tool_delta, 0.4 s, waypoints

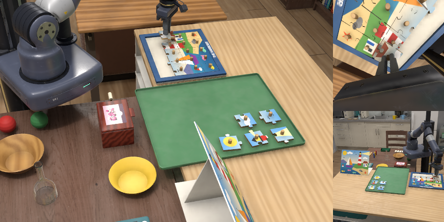R 33 942 1575, 0 100 0, -43 0 -90, 10. Base. Camera 1011, 2 66 75, 100 -3 0

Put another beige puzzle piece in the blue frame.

R487479512500500501490 B500500500
